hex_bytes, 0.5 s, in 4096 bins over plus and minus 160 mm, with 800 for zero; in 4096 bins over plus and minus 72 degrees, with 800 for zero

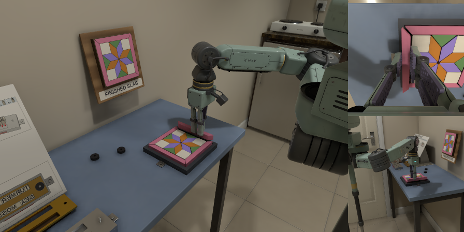R 94 425 693, 0 100 0, -63 0 -78, 14. Base. Camera 486, 1 48 88, 100 -2 0

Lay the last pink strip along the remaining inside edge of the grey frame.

801830882800800800EDD800800800
